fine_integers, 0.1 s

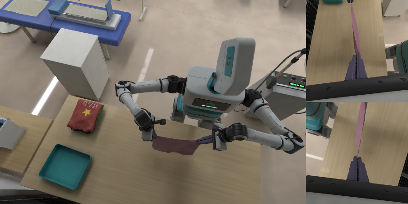R 381 -291 1118, -2 24 -97, 100 9 0, 2. L 361 -34 1117, 5 -47 -88, -100 -9 0, 2. Base. Camera 664 -266 2100, -45 -7 -89, -20 98 2
38110,-29081,111778,-19959,-21795,-2490,189,36071,-3360,111661,20457,-18608,5163,170,0,0,0

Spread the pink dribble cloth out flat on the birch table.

36545,-29237,110591,-19906,-21784,-2430,2,34398,-3465,110396,20375,-18633,5012,0,3,0,0
